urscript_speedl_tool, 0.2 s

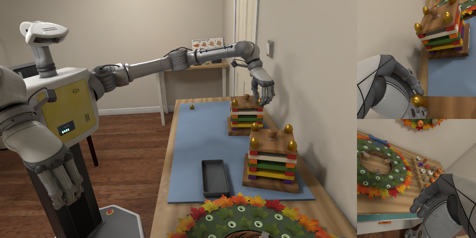R -249 297 352, 0 100 0, 79 0 -61, 30, tips 15 28 134, 25 73 135, 7 74 135, -11 74 132. L 335 388 968, 0 100 1, -39 -1 92, 19, tips 16 -34 134, 25 -68 135, 7 -69 135, -11 -64 132. Base. Camera 558, -3 42 91, 100 8 0

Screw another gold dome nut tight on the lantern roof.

speedl(in_tool([0.000, 0.000, 0.000, 0.00, 0.00, 0.00]), a=5) # right
rq_move(181) # right
set_thumb([0.000, 0.000, 0.000]) # right
set_index([0.000, 0.000, 0.000]) # right
set_middle([0.000, 0.000, 0.000]) # right
set_ring([0.000, 0.000, 0.000]) # right
speedl(in_tool([-0.001, -0.003, 0.000, 0.04, -0.02, 0.82]), a=5) # left
rq_move(243) # left
set_thumb([-0.004, 0.058, 0.021]) # left
set_index([0.001, -0.030, 0.009]) # left
set_middle([0.001, -0.020, 0.005]) # left
set_ring([0.000, 0.000, 0.000]) # left
set_base([0.000, 0.000, 0.00])
